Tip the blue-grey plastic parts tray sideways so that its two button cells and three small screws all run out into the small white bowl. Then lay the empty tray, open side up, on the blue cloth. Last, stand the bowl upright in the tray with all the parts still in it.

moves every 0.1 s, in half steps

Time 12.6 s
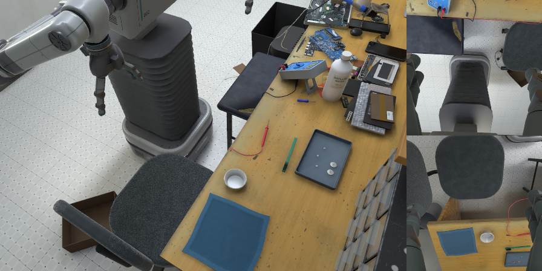C553 R430641396500600500552500586126t500425646i512574647m488574647e347622415 L532619470500600500448500414126t500575645i512426647m488426647e515558565

R498496504 L498498504
R501502503 L501504503e518520496
R502516501e506514496 L502518501e546552498
R502532501e506532496 L504536502e566584497
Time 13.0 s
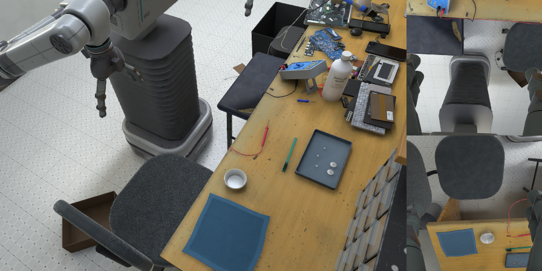C553 R430643396500600500552500586126t500425646i512574647m488574647e347623415 L532622469500600500448500414126t500575645i512426647m488426647e520562566

R504546502501500503500e505544498 L504550500501500503500e572602496
R504554502e504544502 L504556502e568604494
R499548502e501542503 L501548503e555594492
R496538503e504542502 L498538504e543582490
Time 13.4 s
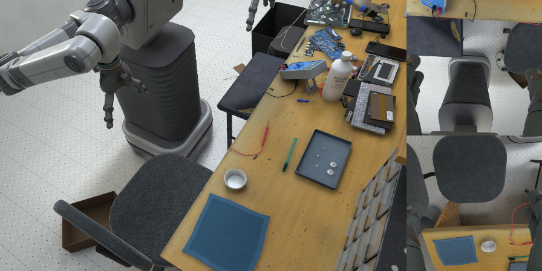C553 R431655395498600501552500586126t500425646i512574647m488574647e348632415 L533634469498600501448500414126t500575645i512426647m488426647e534583566

R496534504e506542501 L496534504e538578488
R498538504e506544501 L498538504e538582488
R501546503e506550501 L498546504e542590483
R501540503e506550501 L499540502e538584483
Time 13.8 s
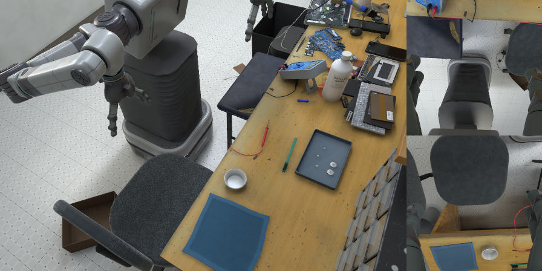C553 R431663396499600501552500586126t500425646i512574647m488574647e348642416 L533643469498600501448500414126t500575645i512426647m488426647e542600564

R502538501e509544500 L498530504e533576483
R505550498503500504500e514544494 L495528506e527564487
R508550497e522546487 L495522506498500499500e513542491
R508534497503500504500e521540486 L495506506499500497500e502516496
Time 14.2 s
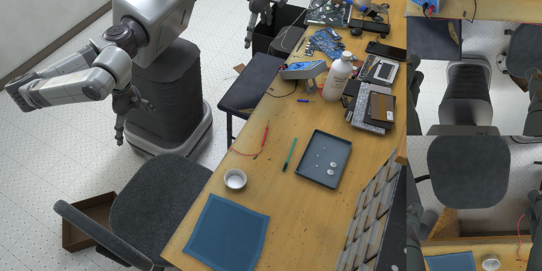C553 R432675395497600502551500586126t500425646i512574647m488574647e350652416 L533650469499600500448499414126t500575645i512426647m488426647e548613563

R502510501 L493494505e495500497
hold
hold
hold
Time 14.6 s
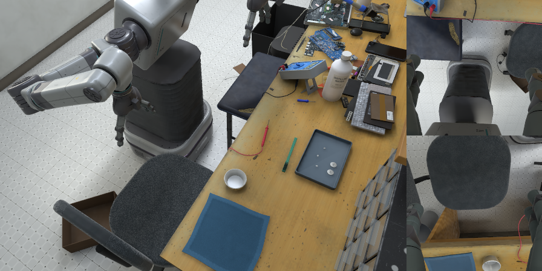C553 R432675395497600502552500586126t500425646i512574647m488574647e351655415 L532648470500600500448500414126t500575645i512426647m488426647e547612563

hold
R510498503503506495500t500505500i500495500m500495500
R517494506506512487500t500510500i500490500m500490500e506518492
R522490509510518480500t500511500i500489500m500489500e505524494
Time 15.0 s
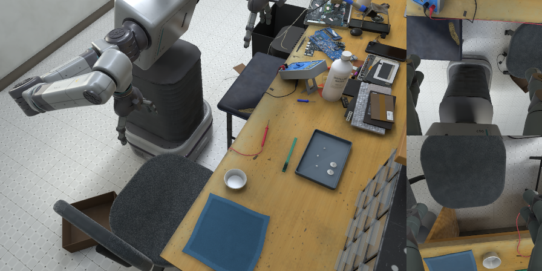C553 R434675395500600505555496583121t500430646i512568647m488568647e351656415 L532649470500600500448500414126t500575645i512426647m488426647e547612563

R529490510512522477500t500510499i500489499m500489499e502524496 L498498504
R535492511514526471500t500508500i500489500m500489500e500530500
R541492512518528464500t500506500i500489500m500489500
R544494511519532458500t500505500i500488500m500488500
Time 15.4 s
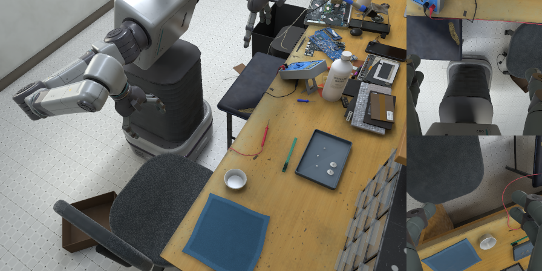C553 R444674397527595514567471568093t500443646i512552647m488552647e350662416 L532649470500600500448500414126t500575645i512426647m488426647e547612563

R546494510520532456500t500506500i500489500m500489500
R547496508520530456500t500507500i500489500m500489500e479540528
R550498507522530455500t500508500i500488500m500488500e484546528
R551498505522530455500t500509500i500488500m500488500
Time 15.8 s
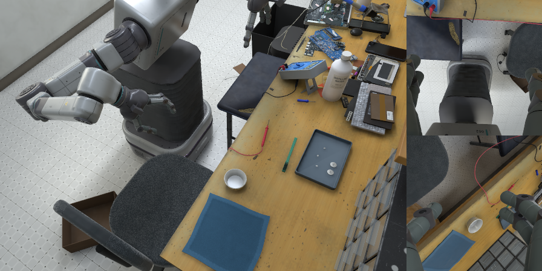C553 R455673399559579518566440546070t500451646i512538647m488538647e345670423 L532649470500600500448500414126t500575645i512426647m488426647e547612563

R551500505523528454500t500509500i500488500m500488500
R551502505523528454500t500509500i500488500m500488500
R555504503523528454500t500509500i500488500m500488500
R557504502525526454500t500512500i500488500m500488500
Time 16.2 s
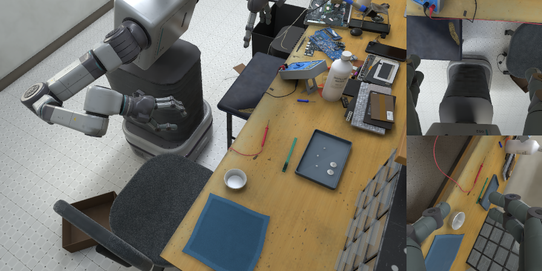C553 R467673399584552515548415521045t500462646i512524647m488524647e341678431 L532649470500600500448500414126t500575645i512426647m488426647e547612563

R560504501527526455500t500512500i500494500m500494500
R562506497529526456500t500512500i500496500m500496500
R564506497529526456500t500513500
R567508496530524459500t500511497i500490497m500490497
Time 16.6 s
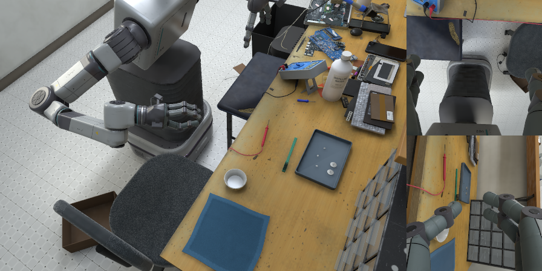C553 R481674398598520506521402494024t500478646i512519647m488519647e342687435 L532649470500600500448500414126t500575645i512426647m488426647e547612563

R565508495531522464500t500502500i500499500m500499500
R564508494530520471500t500504499i500498499m500498499
R562508493530518472500t500500501i500504501m500504501
R560506492529516474500
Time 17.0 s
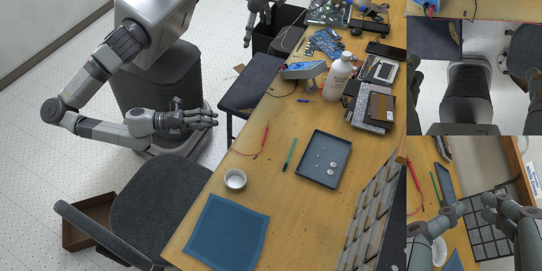C553 R495676395600499494497404471018t500481645i512516646m488516646e349696432 L532649470500600500448500414126t500575645i512426647m488426647e547612563

R563506491531516478500
R566508488533516483500
R565510486534514486500
R569510483537514489500
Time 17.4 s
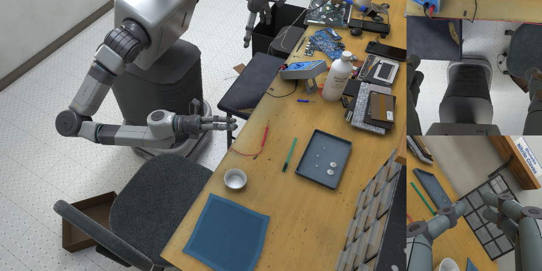C553 R509678392598489482481416449020t500481645i512518647m488518647e360705426 L532649470500600500448500414126t500575645i512426647m488426647e547612563

R572512482537516494500
R573512479539516497500
R572512478539514502500
R565512477537514507500
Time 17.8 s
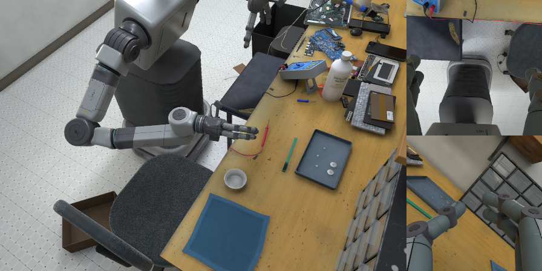C553 R522681387595493471475431432020t500481645i512518647m488518647e374702413 L532649470500600500448500414126t500575645i512426647m488426647e547612563

R559512476535514511500
R553514475531514513500
R547514477530514515500
R547514477531516518500
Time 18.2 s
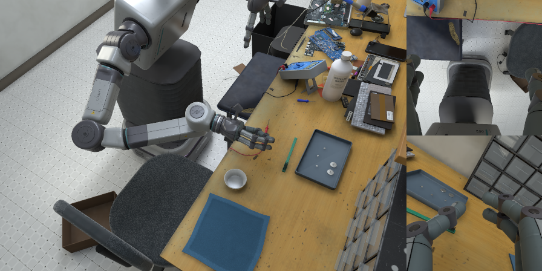C553 R536686380591512460472449419020t500481645i512518647m488518647e387694402 L532649470500600500448500414126t500575645i512426647m488426647e547612563

R549514478532516521500
R550514476532518525500
R552518472535520529500
R553520471540522531500e615500490
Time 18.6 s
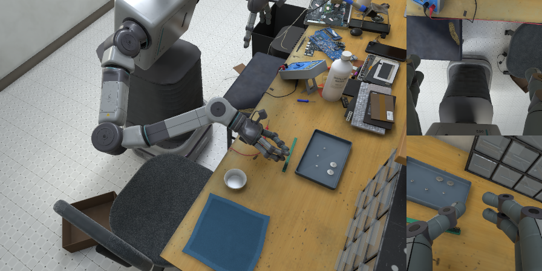C553 R547691374580539455468464412020t500481645i512518647m488518647e405694398 L532649470500600500448500414126t500575645i512426647m488426647e547612563

R552520472542522532500e619494495
R547518472541522534500e622488503
R544520475539522533500e622482512
R538518479538520532500
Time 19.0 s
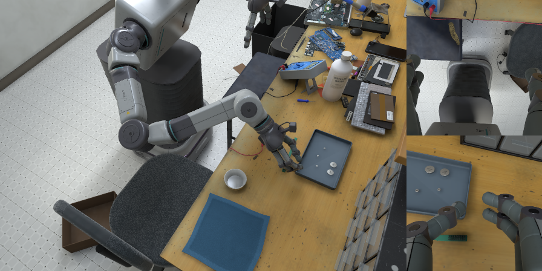C553 R556697368560569460460482410020t500481645i512518647m488518647e428691398 L532649470500600500448500414126t500575645i512426647m488426647e547612563

R532516480536518531500
R526514484529514526500
R521512488525512522500
R518510491522510518500
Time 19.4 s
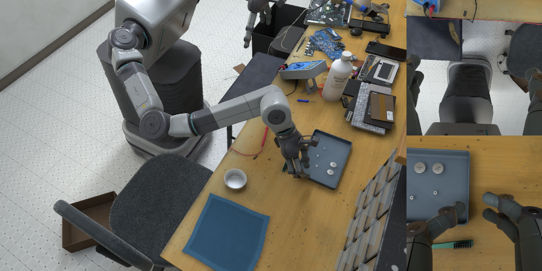C553 R562701365542586472454494412020t500481645i512518647m488518647e447685402 L532649470500600500448500414126t500575645i512426647m488426647e547612563

R514508494520508514500
R512508495516506513500
R511506496514504512500
R510504498513504511500
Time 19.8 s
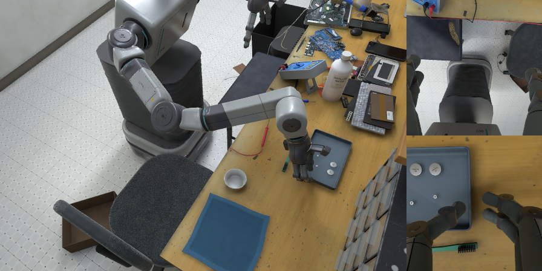C553 R564704363532593482451500413020t500481645i512518647m488518647e458680406 L532649470500600500448500414126t500575645i512426647m488426647e547612563

R507504499511504510500
R506504501508502506500
R504502502504500504500
hold
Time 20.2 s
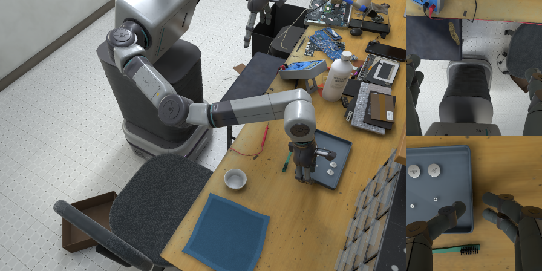C553 R566705363528595486450502414020t500481645i512518647m488518647e464675409 L532649470500600500448500414126t500575645i512426647m488426647e547612563

hold
hold
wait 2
R498494504
hold
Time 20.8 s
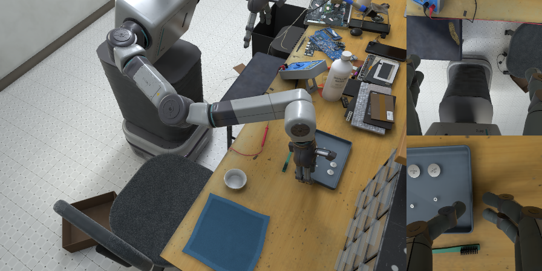C553 R566705363528595486450502414020t500481645i512518647m488518647e464675409 L532649470500600500448500414126t500575645i512426647m488426647e547612563

R496494504
hold
hold
hold
R499498506500502500500
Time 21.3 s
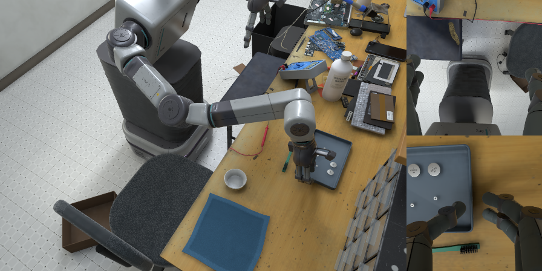C553 R565705363528595486450502414020t500481645i512518647m488518647e464675409 L532649470500600500448500414126t500575645i512426647m488426647e547612563

R497500510
R496504512
R497506510
R498506508
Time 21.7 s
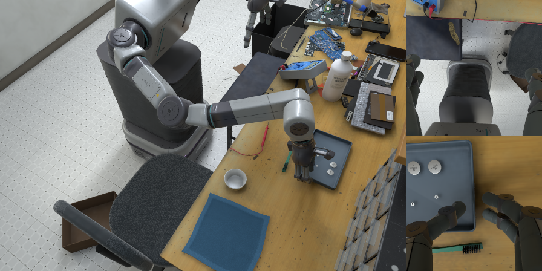C553 R565706365527595486449502414020t500481645i512518647m488518647e463677409 L532649470500600500448500414126t500575645i512426647m488426647e547612563

R497506505
R497506505
R498506504
R498506504
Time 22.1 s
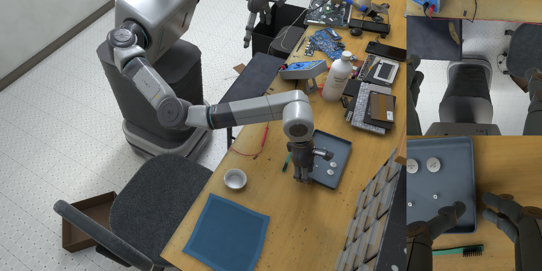C553 R565708365528595486449502414020t500481645i512518647m488518647e462678409 L532649470500600500448500414126t500575645i512426647m488426647e547612563

R498508504t500501500i500499500m500499500
R498508504t500504499i500497499m500497499
R498508504t500501500i500499500m500499500
R498508504t500504499i500497499m500497499
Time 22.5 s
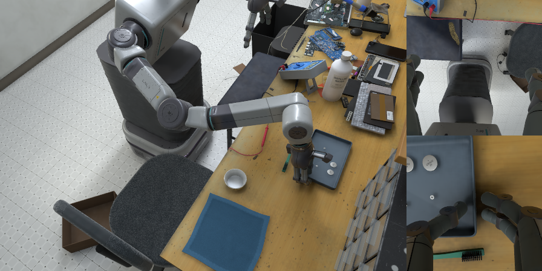C553 R565711365527595486449502414017t500483645i512517646m488517646e462679409 L532649470500600500448500414126t500575645i512426647m488426647e547612563

R498508504t500512495i500491497m500491497
R498508504t500499500i500501500m500501500
R498494504t500504499i500497499m500497499
R498492504t500508497i500493498m500493498
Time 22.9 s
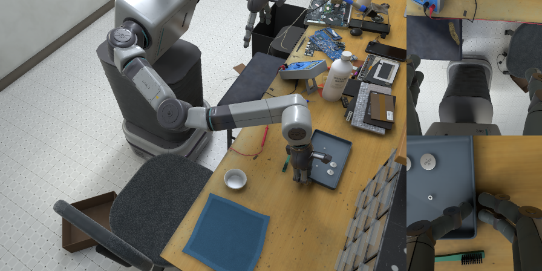C553 R565712365528595486449502414007t500489643i512513645m488512644e462680409 L532649470500600500448500414126t500575645i512426647m488426647e547612563

Rt500514494i500489496m500489496
Rt500511495i500490497m500491497
Rt500510496m500492497
Ri500492497m500492497
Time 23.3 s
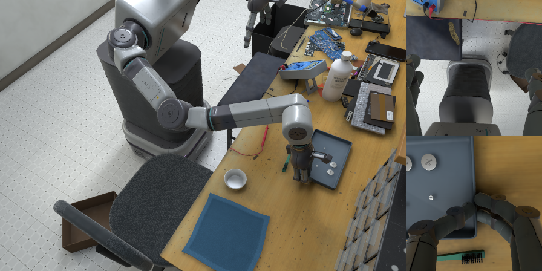C553 R565712365527595486449502414000t500493642i512509644m488509644e462680409 L532649470500600500448500414126t500575645i512426647m488426647e547612563

Rt500504499i500497499m500497500
R498498504t500516491i500486494m500486494
Rt500528480i500476487m500476487
Rt500529479i500475486m500476486
Rt500530477i500474485m500474485
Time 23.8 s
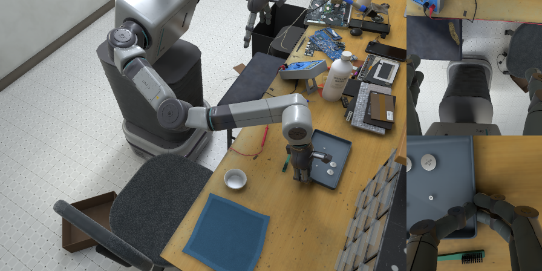C553 R565712365527595486449502414000t500494642i512507644m488508644e462680409 L532649470500600500448500414126t500575645i512426647m488426647e547612563

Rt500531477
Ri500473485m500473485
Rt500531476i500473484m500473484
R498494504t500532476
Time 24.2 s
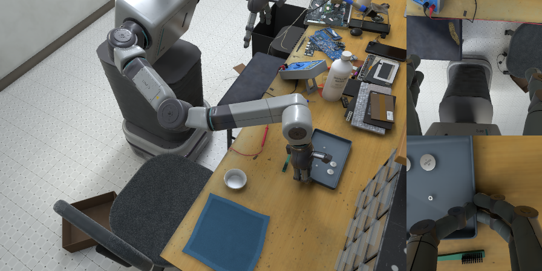C553 R565712365527595486449502414000t500494642i512507644m488508644e462680409 L532649470500600500448500414126t500575645i512426647m488426647e547612563

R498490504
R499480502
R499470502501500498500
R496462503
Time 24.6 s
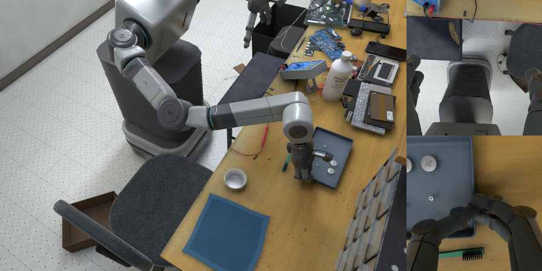C553 R565709365528595486449502414000t500498640i512504643m488506644e463679409 L532649470500600500448500414126t500575645i512426647m488426647e547612563

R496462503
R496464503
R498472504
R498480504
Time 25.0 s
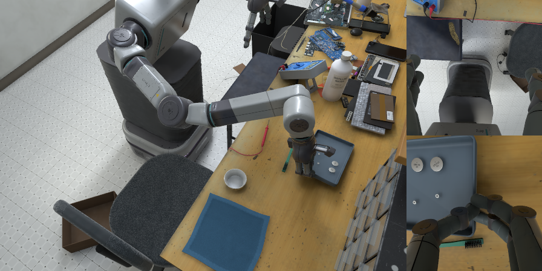C553 R565702365528595486449503414000t500498640i512504643m488505643e463676409 L532649470500600500448500414126t500575645i512426647m488426647e547612563

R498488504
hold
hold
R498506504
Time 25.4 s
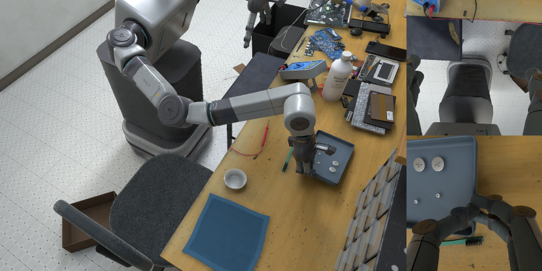C553 R565701365528595486449503414000t500498640i512504643m488505643e464675409 L532649470500600500448500414126t500575645i512426647m488426647e547612563

R498518504
R496526503
R497524501
R498522504
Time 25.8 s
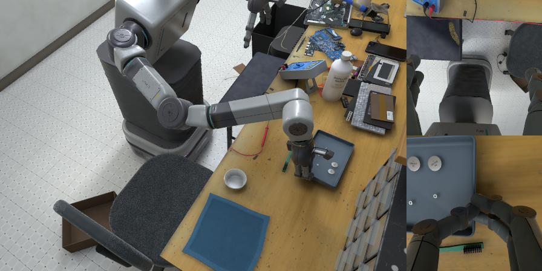C553 R565707365528595486449503414000t500498640i512504643m488505643e463678409 L532649470500600500448500414126t500575645i512426647m488426647e547612563

R498518504t500527479i500477486m500476485
R498510504t500519487i500484491m500484491
Rt500500499i500501499m500500499
Rt500485505i500513504m500512503
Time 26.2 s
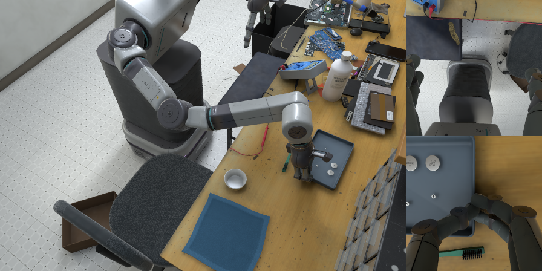C553 R565710365528595487449503414000t500497640i512505643m488506644e462680409 L532649470500600500448500414126t500575645i512426647m488426647e547612563

Rt500482505i500514504m500513503
hold
Rt500494501m500505501
hold
hold
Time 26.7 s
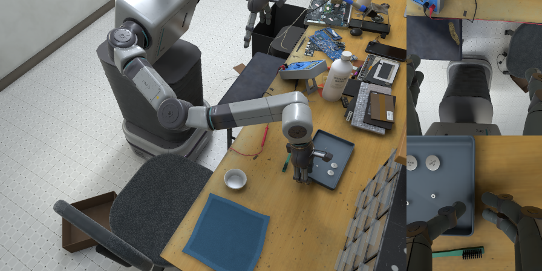C553 R565710365528595486449503414020t500481645i512517647m488518646e462680409 L532649470500600500448500414126t500575645i512426647m488426647e547612563

hold
R498494504500502500500
R497490505500504500500
R496490507500506500500
R496494507500508500500
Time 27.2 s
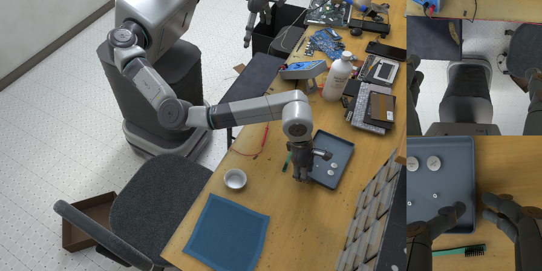C553 R565709365528595486447503415020t500481645i512518647m488518647e462679409 L532649470500600500448500414126t500575645i512426647m488426647e547612563

R496500507
R499504506
R498506504500502500500i500499500m500499500
R498508504t500507498i500494498m500494498
